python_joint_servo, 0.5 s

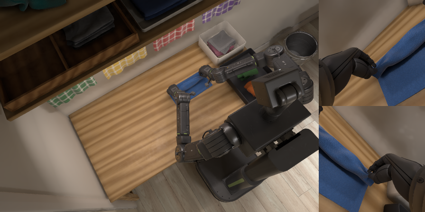R joints 57 30 -94 99 11 -65 86, 525 -53 860, 14 2 -99, 99 9 14, 0, tips 11 39 102, 19 48 106, 3 47 106, -11 40 102, -23 41 92. L joints 10 22 -28 105 2 -63 32, 521 153 860, 14 -1 -99, -99 5 -14, 2, tips 15 -35 103, 18 -50 106, 4 -49 105, -11 -44 102, -23 -45 92. Torso joints 803. Base. Camera -57 449 2288, 36 -11 -93, -51 -85 -10
right.servo_j([0.996, 0.523, -1.636, 1.732, 0.189, -1.138, 1.498])
right.gripper.move(0.000)
right.move_thumb(0.011, 0.039, 0.102)
right.move_index(0.019, 0.048, 0.106)
right.move_middle(0.003, 0.047, 0.106)
right.move_ring(-0.011, 0.040, 0.102)
right.move_little(-0.023, 0.041, 0.092)
left.servo_j([0.179, 0.391, -0.487, 1.838, 0.039, -1.107, 0.561])
left.gripper.move(0.002)
left.move_thumb(0.015, -0.035, 0.103)
left.move_index(0.018, -0.050, 0.106)
left.move_middle(0.004, -0.049, 0.105)
left.move_ring(-0.011, -0.044, 0.102)
left.move_little(-0.023, -0.045, 0.092)
torso.move(0.803)
base.move(0.000, 0.000, 0.000)

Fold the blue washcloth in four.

right.servo_j([0.902, 0.527, -1.664, 1.747, 0.029, -1.147, 1.582])
right.move_thumb(0.017, 0.063, 0.088)
right.move_index(0.017, 0.028, 0.097)
right.move_middle(0.004, 0.036, 0.100)
left.servo_j([0.068, 0.411, -0.503, 1.849, -0.048, -0.995, 0.628])
left.gripper.move(0.000)
left.move_thumb(0.014, -0.044, 0.099)
left.move_index(0.017, -0.042, 0.103)
left.move_middle(0.003, -0.046, 0.104)
torso.move(0.804)
